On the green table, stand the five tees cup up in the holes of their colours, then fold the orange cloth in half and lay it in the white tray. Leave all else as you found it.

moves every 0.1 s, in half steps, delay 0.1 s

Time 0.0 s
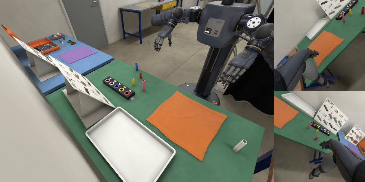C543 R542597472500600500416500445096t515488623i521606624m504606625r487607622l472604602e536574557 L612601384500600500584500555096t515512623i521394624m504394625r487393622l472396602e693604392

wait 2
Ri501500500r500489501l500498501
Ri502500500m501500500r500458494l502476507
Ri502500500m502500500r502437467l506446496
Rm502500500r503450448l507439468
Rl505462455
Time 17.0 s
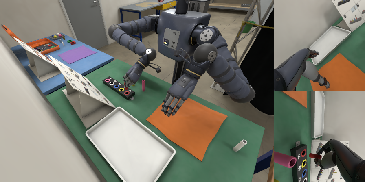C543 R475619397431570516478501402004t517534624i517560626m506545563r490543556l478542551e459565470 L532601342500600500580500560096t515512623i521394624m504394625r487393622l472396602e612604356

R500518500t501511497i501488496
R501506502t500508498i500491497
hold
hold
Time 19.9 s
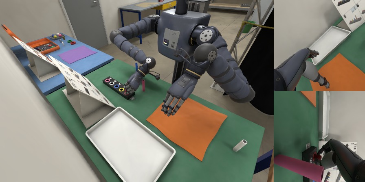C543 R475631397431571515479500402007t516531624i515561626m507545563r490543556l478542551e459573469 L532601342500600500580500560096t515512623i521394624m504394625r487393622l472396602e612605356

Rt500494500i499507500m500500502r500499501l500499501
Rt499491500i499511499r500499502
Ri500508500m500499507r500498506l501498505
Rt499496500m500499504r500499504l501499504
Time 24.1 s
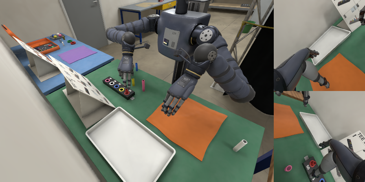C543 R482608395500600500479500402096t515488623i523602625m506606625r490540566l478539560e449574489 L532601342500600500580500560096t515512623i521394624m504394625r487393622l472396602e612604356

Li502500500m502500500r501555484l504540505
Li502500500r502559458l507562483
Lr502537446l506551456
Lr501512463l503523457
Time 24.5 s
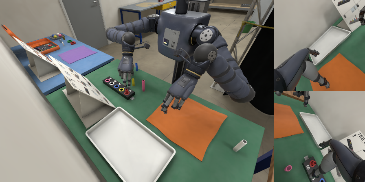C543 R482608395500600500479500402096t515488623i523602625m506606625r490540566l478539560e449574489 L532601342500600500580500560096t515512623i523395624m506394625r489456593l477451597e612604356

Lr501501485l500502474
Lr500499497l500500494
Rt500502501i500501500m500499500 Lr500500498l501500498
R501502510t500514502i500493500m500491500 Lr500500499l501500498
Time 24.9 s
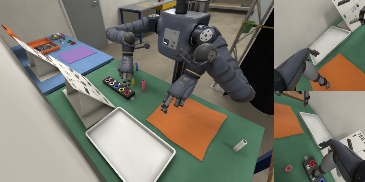C543 R482608395500600500479500402096t515488623i523602625m506606625r490540566l478539560e449574489 L532601342500600500580500560096t515512623i523394624m506394625r490459567l478462562e612604356

R503508527500502500500t500517501i500490500m500488500
R504514544500506500500t500513501i501490500m500488500
R505518557500508500500t500506500i501490500m500488500
R506522567500512500500i500489500m500488500
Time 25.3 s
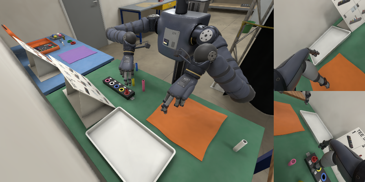C543 R483610402500600500476500403073t515504627i524591626m506593625r490540566l478539560e448575493 L532601342500600500580500560096t515512623i523394624m506394625r490460566l479461560e612604356

R507524574502514499500t500501498i500490500m500488500
R507526571502512499500t500508499i500492500m500494500
R505528563500510500500t500510500m500495500
R504528547t500501500i500499500m500499500
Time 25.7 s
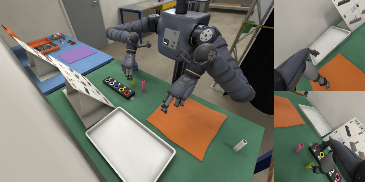C543 R484616418500600499467499406056t515509624i524579626m506581625r490540566l478539560e445578505 L532601342500600500580500560096t515512623i523394624m506394625r490460566l479461560e612604356

R503526527502502499500t500504500i500496499m500494499r500500499l501500499
R502518511i500499500m500498500r500499500l501500500
R501508504
Rt500503500i500499500m500499500
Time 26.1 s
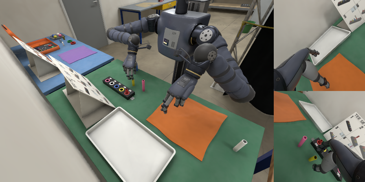C543 R485621423500600500465500406048t515514625i524577626m506577625r490540566l479539560e445581511 L532601342500600500580500560096t515512623i523394624m506394625r490460566l479461560e612604356

Ri500500499m500501500
Rt500501500i500498500m500499500r500501500
R500508500t500508500i500491500m500491500
R499520498t500512500i500488500m500488500
R499528498t500512500i500487500m500488500
R500530500t500512500i500489500m500488500
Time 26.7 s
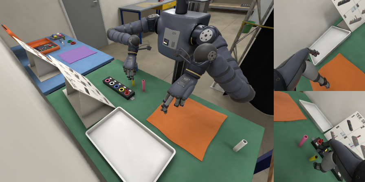C543 R484623423500600500465500406032t515522625i524568625m506569625r490540566l479539560e445582512 L532601342500600500580500560096t515512623i523394624m506394625r490460566l479461560e612604356

R500526503t500510500i500495500m500495500
R501518502t500504500i500496500m500495500
R500510500t500502500i500499500m500499500
R500506500t501507497i499495498m500495498r500500499l500500499
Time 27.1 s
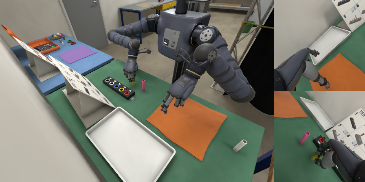C543 R484628423500600500465500406012t515533625i524559626m506560626r490540566l479539560e446585512 L532601342500600500580500560096t515512623i523394624m506394625r490460566l479461560e612604356

Rt501515494i498493497m500493496r500500497l500500497
Rt501516494i498492497m500492496
Rt501516494r500500497l501500497
Rt502517494i498491497m499491496r500500497l501501497
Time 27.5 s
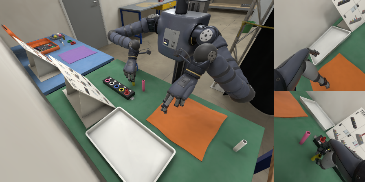C543 R484629423500600500465500406008t515535624i524558625m506558625r490540564l479539557e446586513 L532601342500600500580500560096t515512623i523394624m506394625r490460566l479461560e612604356

Rr500500497
Rr500500497l500500498
Rr500500497l500500498
Rl500500498
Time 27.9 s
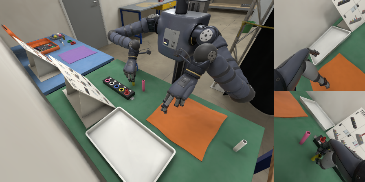C543 R484629423500600500465500406008t515535624i523558625m505558625r490540560l479540554e446586513 L532601342500600500580500560096t515512623i523394624m506394625r490460566l479461560e612604356

hold
R499488498r499501498l500501499
R496472495
R485462486
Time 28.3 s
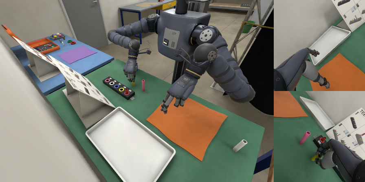C543 R484628423500600500465500406008t515535624i523558625m505558625r490540558l479540552e446585512 L532601342500600500580500560096t515512623i523394624m506394625r490460566l479461560e612604356

R469458474t501517494r500501499l500501499
R453460459
R441466448
R441476448r500502499
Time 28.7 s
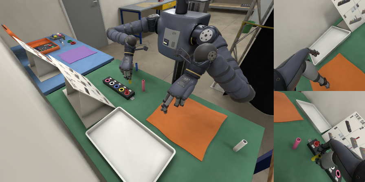C543 R478619417500600500465500406008t515535624i523558625m505558625r490542557l478541551e445580510 L532601342500600500580500560096t515512623i523394624m506394625r490460566l479461560e612604356

R448486453
R460500466
R477514480
R489518491
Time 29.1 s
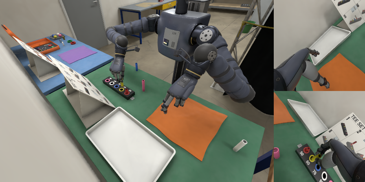C543 R466616407501600500465500406008t515535624i523558625m505558625r490543556l478541551e445577505 L532601342500600500580500560096t515512623i523394624m506394625r490460566l479461560e612604356

hold
hold
R501502502
R498508504496500498500
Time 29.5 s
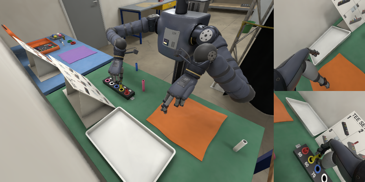C543 R465618406500600500465500406008t515535624i523557625m505558625r490543556l478541551e445579504 L532601342500600500580500560096t515512623i523394624m506394625r490460566l479461560e612604356

R498514504495500497500
R498518504495500497500
R500520503
R500520500
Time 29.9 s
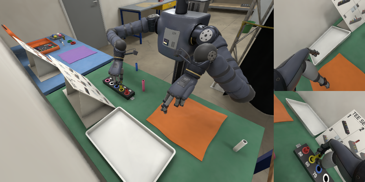C543 R465621406502600497465498406008t515535624i523557625m505558625r490543556l478541551e445581507 L532601342500600500580500560096t515512623i523394624m506394625r490460566l479461560e612604356

R502520499
R500520500
R500516500
R500510500
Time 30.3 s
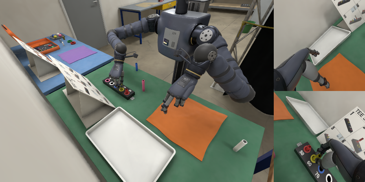C543 R465626406502600497465498406008t515535624i523557625m505558625r490543556l478541551e446583507 L532601342500600500580500560096t515512623i523394624m506394625r490460566l479461560e612604356

R500506500
hold
hold
hold
